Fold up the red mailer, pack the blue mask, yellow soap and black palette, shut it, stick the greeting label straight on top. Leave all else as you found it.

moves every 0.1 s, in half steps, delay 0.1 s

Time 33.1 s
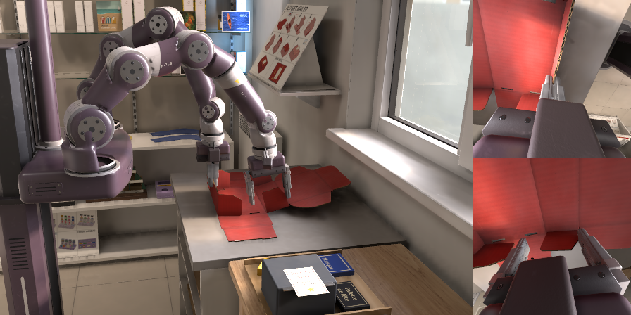C518 R519637576510599502598490519094e468529556 L479636600500600500401500483002e446518609

R451472490497500512500
R448480490497500512500
R447486491497500512500
R447498491498500510476
R450510492498500507500
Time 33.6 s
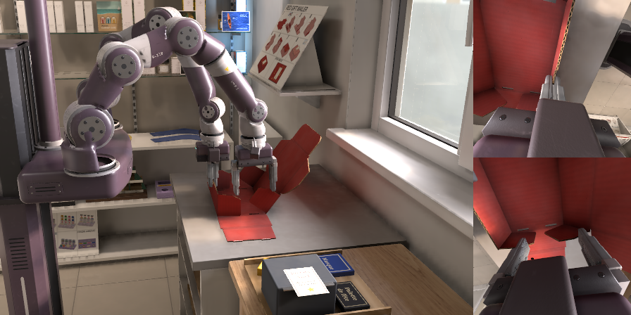C518 R508631575503600501598497519094e464523555 L479636600500600500401500483002e446518609

R461518493
R483518498
R493516501
hold
hold
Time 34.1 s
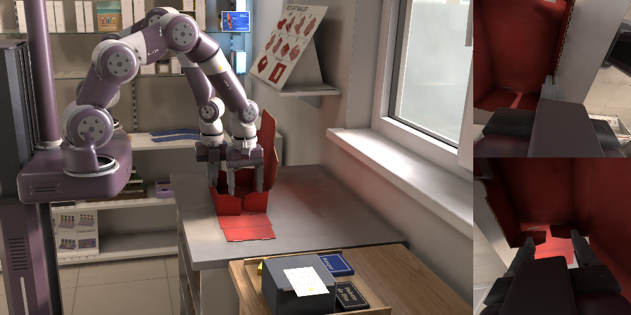C518 R503632574502600500598498519069e461521555 L479636600500600500401500483002e446518609

hold
R488514494499504506500
R482514491501508504500
hold
R483514495
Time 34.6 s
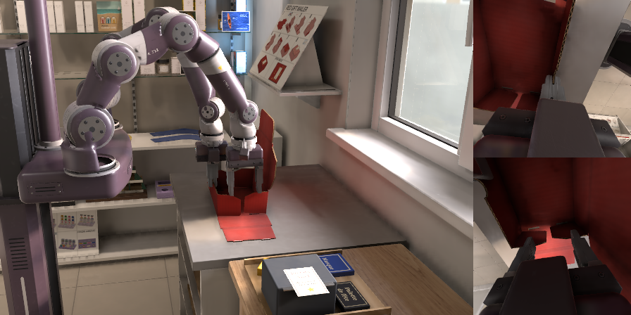C518 R502632573502600501599498516068e461520554 L479636600500600500401500483002e446518609

hold
hold
L503506500500494500527
hold
hold
R490514498500502503500
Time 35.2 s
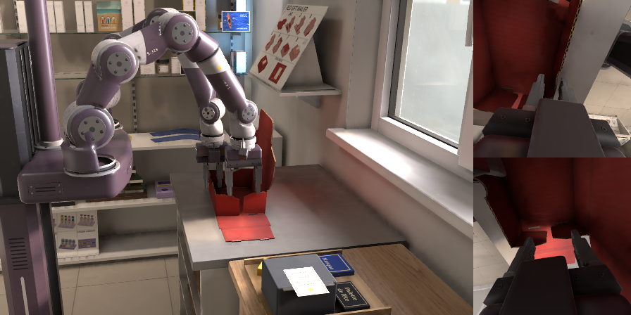C518 R502632573501600500599499516070e461520554 L480637600500600500402500482029e447519609

L496476508499498498509
L490438523
L490432549500484500500
L495458581501454502500
L500486600501430502494
